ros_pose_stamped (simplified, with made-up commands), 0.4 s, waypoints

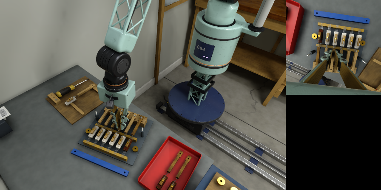R 879 8 66, 1 1 -100, 33 -94 0, 10. Base. Camera 1207 422 785, -53 -46 -72, -66 75 1
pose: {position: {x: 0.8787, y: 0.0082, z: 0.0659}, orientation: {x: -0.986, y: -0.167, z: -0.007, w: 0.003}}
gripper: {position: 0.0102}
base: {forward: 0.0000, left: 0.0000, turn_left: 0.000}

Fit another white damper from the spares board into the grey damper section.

pose: {position: {x: 0.8774, y: 0.0083, z: 0.0660}, orientation: {x: -0.986, y: -0.168, z: -0.007, w: 0.004}}
gripper: {position: 0.0235}
base: {forward: 0.0001, left: 0.0000, turn_left: 0.000}
